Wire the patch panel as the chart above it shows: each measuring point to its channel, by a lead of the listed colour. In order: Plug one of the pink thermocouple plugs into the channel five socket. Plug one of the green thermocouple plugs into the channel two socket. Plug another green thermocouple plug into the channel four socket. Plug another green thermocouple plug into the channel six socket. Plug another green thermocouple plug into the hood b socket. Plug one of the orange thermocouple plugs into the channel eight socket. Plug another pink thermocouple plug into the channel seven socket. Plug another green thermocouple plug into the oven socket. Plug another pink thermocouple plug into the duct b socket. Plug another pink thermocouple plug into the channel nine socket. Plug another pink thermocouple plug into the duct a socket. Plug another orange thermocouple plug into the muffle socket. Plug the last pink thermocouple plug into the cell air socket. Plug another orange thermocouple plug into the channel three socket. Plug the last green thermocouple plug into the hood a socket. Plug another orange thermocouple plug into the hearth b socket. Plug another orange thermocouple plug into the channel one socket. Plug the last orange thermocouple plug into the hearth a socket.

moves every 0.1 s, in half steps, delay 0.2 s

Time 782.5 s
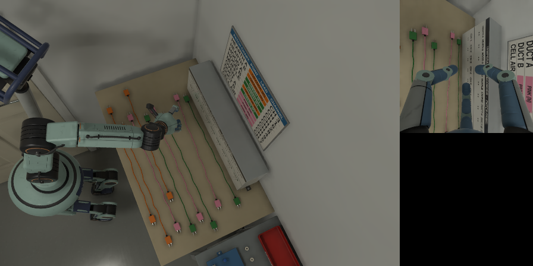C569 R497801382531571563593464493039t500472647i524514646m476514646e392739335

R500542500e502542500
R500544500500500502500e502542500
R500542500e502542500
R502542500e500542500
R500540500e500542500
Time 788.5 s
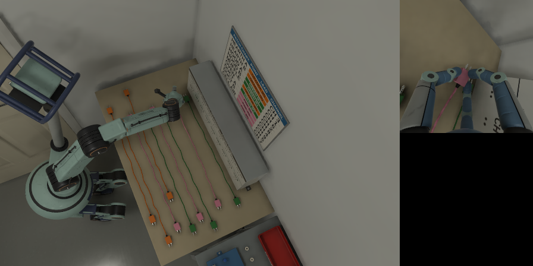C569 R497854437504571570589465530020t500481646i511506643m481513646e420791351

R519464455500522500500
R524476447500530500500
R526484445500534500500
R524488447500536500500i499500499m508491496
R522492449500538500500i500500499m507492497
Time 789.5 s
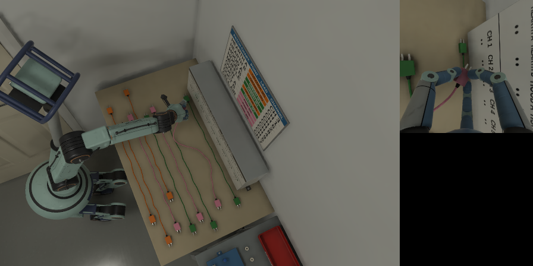C569 R508845413538571559592466482020t500480646i510506643m482513646e407782341

R523500455500536500500t500509496i497498498m510489494
R525502455500536498500t500511495i495497497m512488493
R525502455498536500500t500509496i498499499m509490495
R524502453498538500500t500507497i501501501m507491496
R526502453500538500500t500509496i501501501m509489495
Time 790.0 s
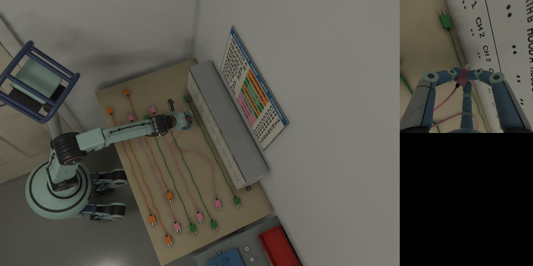C569 R515845400556571543581465452016t500481646i507504641m482513646e403780339

R528504453500536500500t500511495i499499499m511488494
R534508451498536500500t500512494i496498497m513487492
R538508453498536500500t500513493i495497496m514486491
R545508461500530498500t500514493i495497497m515485490
R545510471500522498500m514485491
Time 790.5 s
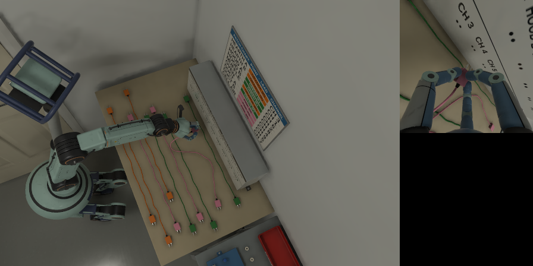C569 R523847386566572521560465428015t500481646i505503640m482513646e403781339

R540508485500514500500t500511495i501501501m511486493
R532504499t500509496i504503503m509486494
R518502503t500505498i509506506m503490498
hold
Ri505503503
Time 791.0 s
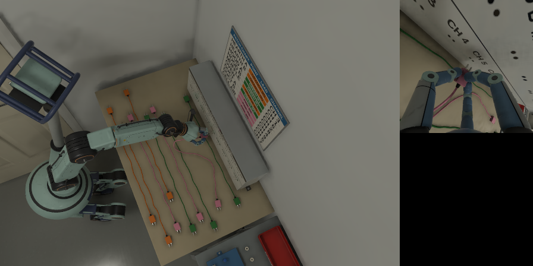C569 R534848381569572512550466420014t500481646i504503639m483513646e411784342

hold
R500500500498498500500
R502500504494490500500m507492496
R504502508492484500500
R506502508494490500500
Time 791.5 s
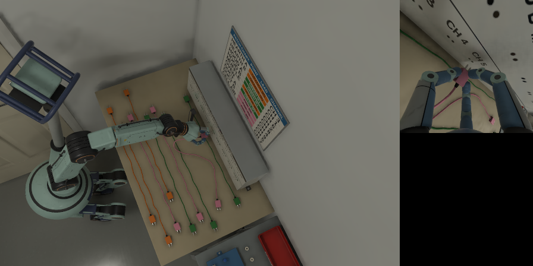C569 R534848381569572512551465421020t500480646i510506643m480511647e412785342

R508500506
R510498506
R510500506m508493496
R510502504
R508500504
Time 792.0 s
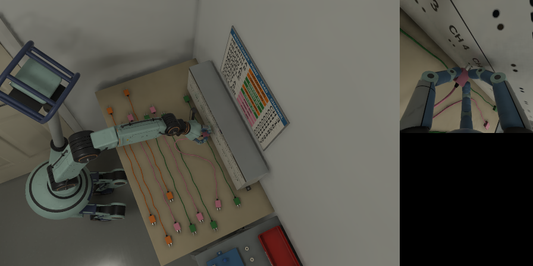C569 R536848383568572514555462426020t500480646i510507643m480511647e414786343

R504500502
R502500502
hold
R500500500500498500500
R500500500t500507497i498498498m510492495
Rt500506498i500499500m508493496
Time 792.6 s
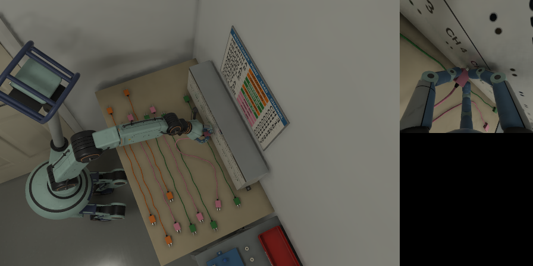C569 R537849383568572513555462426020t500481646i510507643m480512646e415787344

Rt500507497i499499499m510493495
R504502504502492500500t500511495i494497496m515489492
R510504506504482500500t500512494i493496495m516489491
R516504505504482500500t500513495i493496497m515488492
R518504507504484498500t500513494i495497498m516486491
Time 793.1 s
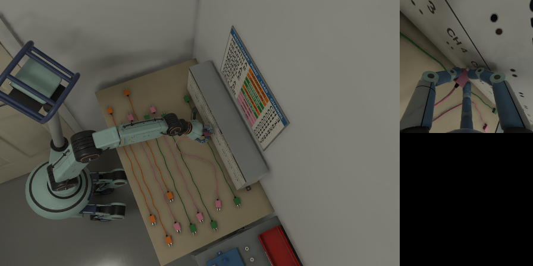C569 R538849384567572516558462427018t500481646i509505642m482512646e416787344

R518506509t500515493i494497497m518484489
R520506509t500518491i493496495m522482486
R516506509t500521488i493496494m525480482
Rt500524486i494496495m529478478
Rt500526484i490494492m532478475
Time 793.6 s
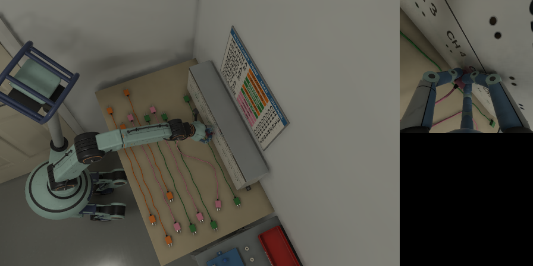C569 R541849385566571525565464433011t500483645i498499636m483513645e418789343

hold
Rt500520489i493496495m525483483
R506504504t500507497i498499499m509493496
R500502502t500499500i501501500m499500500
R496502500t500497500i503502501m497501500
R492500498t500495500i505503501m496501500
R484498495t500491501i517509508m492501501
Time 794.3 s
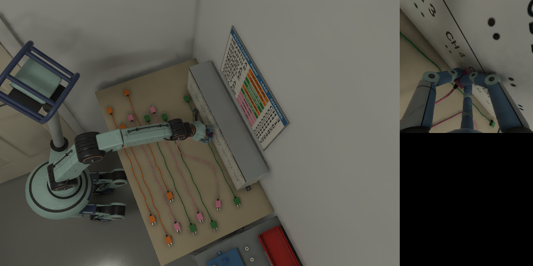C569 R541849385566571525565464433013t500482645i497499634m482514646e418788343

R476494491i520511510m491501501
R466474491500496500500i519510509m494500501
R456450497500492500500i512507505m500499500
R446430508500482502500i507504503m503498500
R445418522500474502500
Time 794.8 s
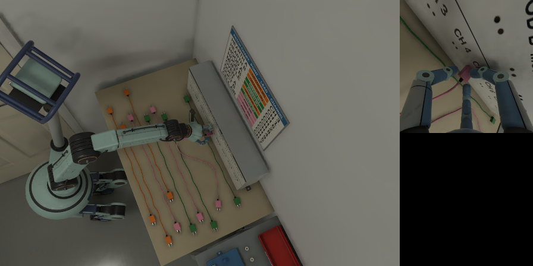C569 R535847384566571525565463434035t500473646i516509644m473516647e413785341

R447418538502468500500i503502501
R446424554502464500500
R446442572500462502500
R451464584500462502500
R461494593502460502500
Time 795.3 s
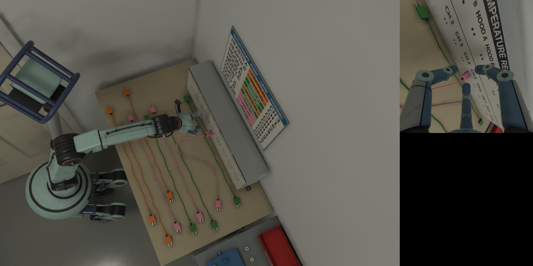C569 R521827392558571541579463451039t500473646i524514646m476514647e402780338

R469522595502460502500
R479548591502462502500
R487568584502462500500
R496582572502464500500
R502590562502468502500
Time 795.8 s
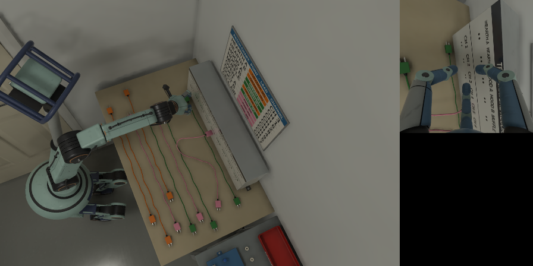C569 R510827416539571558592465481040t500473646i524514647m476514647e407782342

R506586548502476502500
R507576534502482500500
R505560522
R504544512500498500500
R502522504
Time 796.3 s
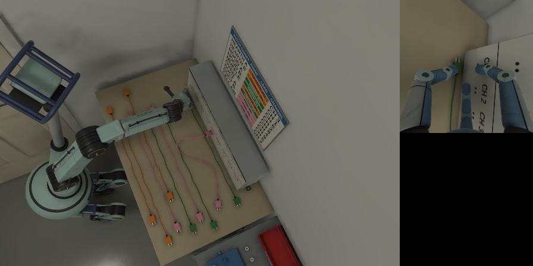C569 R510849432522571567594465506040t500473646i524514647m476514647e420791350

R500508500
hold
hold
R502508508t500504500i496497500m504498500
R505516516500498500500
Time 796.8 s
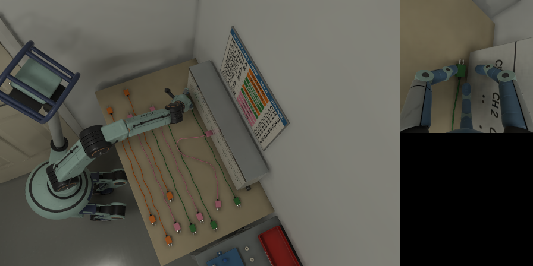C569 R510855433522571567593465506040t500473646i524514647m476514647e422792351

R507522516t500504500i496497500m504497500
R506524512t500504500i496498500m504497500
R504524508t500504500i496498500m504497500
R502520504t500504500i496498500m504498500
R500516500t500504500i495498500m503497500
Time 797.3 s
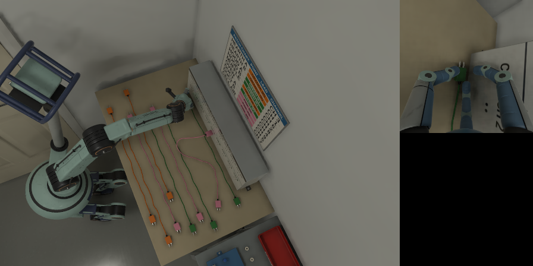C569 R512860436521571567593465507029t500477646i520511647m480511647e424794353

R500514500t500504500i495498500m501497501
R496512498t500504501i495497500m500496502
R488510494t500499500i496497500m499496502
R482508491i495497500m499494502
R476506487i495497500m499494502
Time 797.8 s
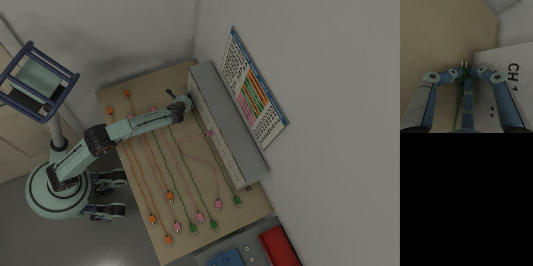C569 R512862436522571567593465507015t500483647i513508647m492511645e425795353

R471504483i495497500m499494502
R471504483i495497499m499494501
R478504487
R484502491t500506498i490496495m503492497
R490494494t500512495i483492489m510489491
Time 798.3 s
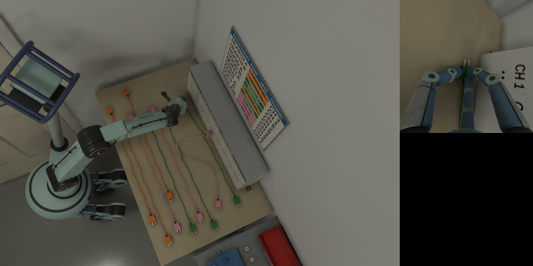C569 R506863433522570567593464507009t500481646i509504648m497508646e420791350

R496482498t500513494i481491487m513489489
R500476498500494500500t500503498i491498493m506495494
R502478496500488500500t500491501i507508499m491506500
R506482494500480500500t500484503i517514501m481512502
R508486494500474500500t500485503i517514502m481511503
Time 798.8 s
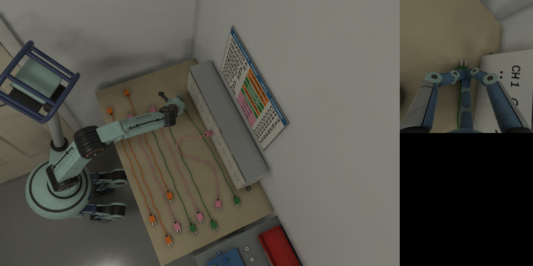C569 R503860431520571568593465509000t500489643i507499645m496502644e418789349

R510488492500468500500
R512490488500466500500
R512494486500466500500
R512498486500468500500m499501500
R510500488500472500500
